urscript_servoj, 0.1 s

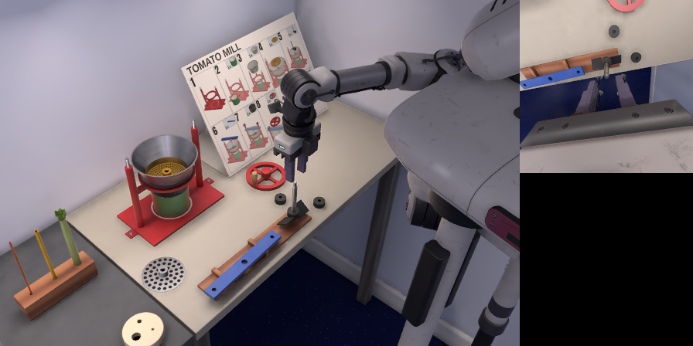R joints 54 99 -75 134 -73 95 -114, 562 82 988, 0 0 -100, 26 -96 0, 34. Torso joints 628. Base. Camera -165 674 1802, 62 -42 -66, -56 -83 0
servoj([0.9403, 1.7207, -1.3064, 2.3312, -1.2788, 1.6575, -1.9837])
rq_move(177)
set_torso([0.628])
set_base([0.000, 0.000, 0.0000])

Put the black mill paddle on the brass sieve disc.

servoj([0.9401, 1.7174, -1.3136, 2.3335, -1.2861, 1.6543, -1.9830])
